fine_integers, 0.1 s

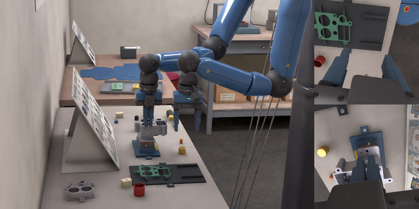R 527 35 134, 0 0 -100, 100 0 0, 7. L 419 216 178, 0 0 -100, -100 9 0, 60. Base. Camera 749 1764 746, -14 -94 -30, -99 14 2
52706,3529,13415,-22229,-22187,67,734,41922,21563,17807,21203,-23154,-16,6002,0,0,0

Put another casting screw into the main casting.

52703,3437,11284,-22232,-22189,67,34,41921,21569,17806,21202,-23154,-16,6001,5,-11,-1
